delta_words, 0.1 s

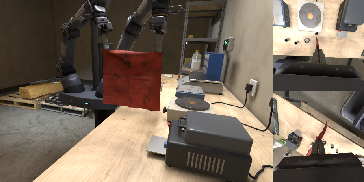R -143 3 769, 23 94 -25, -24 30 92, 2. L 99 4 690, 4 100 -7, -31 -5 -95, 2. Camera 321, 1 27 96, 100 -3 0

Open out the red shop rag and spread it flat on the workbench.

R right 0 tipaway 0 close 1 L tipaway 0 close 2
